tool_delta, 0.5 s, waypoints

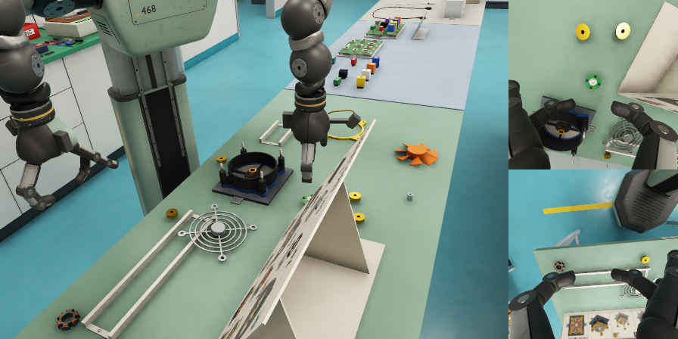R -368 408 591, 0 100 1, 47 -1 88, 48, tips 0 -34 129, 23 103 129, 0 32 131, -23 99 132. L 81 480 725, -1 100 0, -20 0 -98, 48, tips 0 34 129, 23 -102 129, 0 -32 131, -23 -102 129. Base. Camera 573, -4 54 84, 100 8 0

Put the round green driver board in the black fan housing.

R499500500500500500501t500500500i500501500m500501500r500504496 L500499522500500531500t500500500i500499500m500500500r500499499 B500500500
